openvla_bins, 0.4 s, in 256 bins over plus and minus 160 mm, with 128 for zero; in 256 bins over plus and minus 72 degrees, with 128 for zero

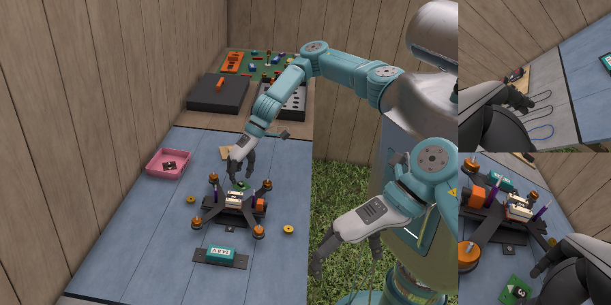R 36 76 1165, 1 85 53, -82 31 -49, 22, tips 15 21 125, 15 72 126, 6 44 74. L 202 186 657, -1 83 55, 97 -13 22, 96, tips 15 12 123, 21 -106 124, 4 -106 125. Base. Camera 744, 1 -83 -55

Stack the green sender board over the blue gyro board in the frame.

128 133 131 128 128 128 25 128 130 127 129 125 127 128 128 128 128 128 128 128 128 128 255 128 128 128 128 128 128 128 128 128 128 128 128
